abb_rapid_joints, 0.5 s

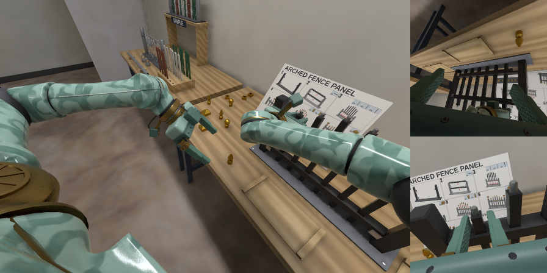R joints 103 -16 -114 57 63 -107 -36, 692 44 232, 89 -37 -25, -38 -92 0, 28. L joints 67 81 -57 129 119 -57 -12, 448 224 215, 29 -65 -70, 92 40 0, 110. Torso joints 233. Base. Head 35 44. Camera 180 48 550, 59 42 -69, 58 -82 0
T_ROB_R: MoveAbsJ [102.6,-16.3,-114.2,57.2,62.6,-106.9,-35.5], vmax, fine, tool0;
T_ROB_R: g_MoveTo 28.3;
T_ROB_L: MoveAbsJ [66.6,81.1,-57.5,128.6,118.5,-56.9,-12.4], vmax, fine, tool0;
T_ROB_L: g_MoveTo 110.0;
Set_torso [232.6];
Set_base [0.0,0.0,0.0];
Set_head [35.3,43.8];

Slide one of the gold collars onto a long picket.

T_ROB_R: MoveAbsJ [106.5,-10.2,-108.3,73.4,70.6,-118.4,-30.4], vmax, fine, tool0;
T_ROB_L: MoveAbsJ [66.7,81.1,-57.4,126.8,120.1,-59.5,-14.4], vmax, fine, tool0;
T_ROB_L: g_MoveTo 55.4;
Set_base [0.1,0.0,0.0];
